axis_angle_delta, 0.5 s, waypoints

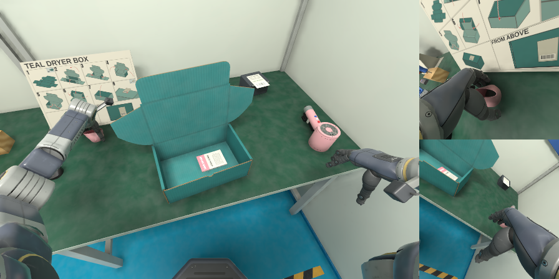R 335 -357 192, 0 0 -100, 97 26 0, 94, tips 15 -8 124, 21 101 126, 4 101 125, -13 102 121, -28 101 104. L 648 500 19, 0 0 -100, -59 -81 0, 75, tips 15 -3 124, 21 -93 126, 4 -92 125, -13 -93 122, -27 -91 109. Base. Head 0 50. Camera 110 0 635, 64 0 -77, 0 -100 0

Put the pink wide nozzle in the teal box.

right position: 0.0 0.0 0.0; gripper: 9.4; thumb: 0.0 0.0 0.0; index: 0.0 0.1 0.0; ring: 0.0 0.0 0.0; little: 0.0 0.0 0.0
left position: 0.0 0.0 0.0; gripper: 5.7; thumb: 0.0 -1.1 0.0; index: 0.0 0.8 0.0; middle: 0.0 1.0 0.0; ring: 0.0 1.0 0.0; little: 0.0 0.8 0.1
base: 0.0 0.0 0.0
head: -0.2 0.0
